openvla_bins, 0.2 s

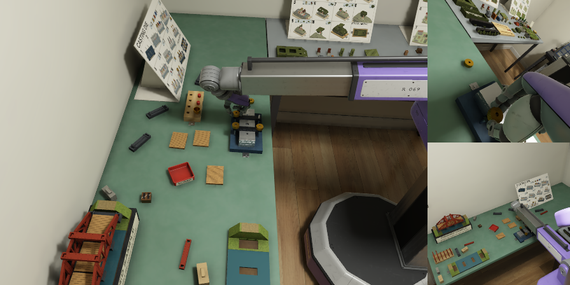R 85 -113 1297, -2 66 75, 93 -26 25, 18, tips 14 31 121, 23 63 123, 6 64 123, -8 29 64, -17 31 56. Base. Camera 975, 2 -66 -75

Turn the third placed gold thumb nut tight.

128 128 128 128 124 123 52 127 122 129 129 130 128 128 131 129 129 127 129 128 128 128 128 128 128
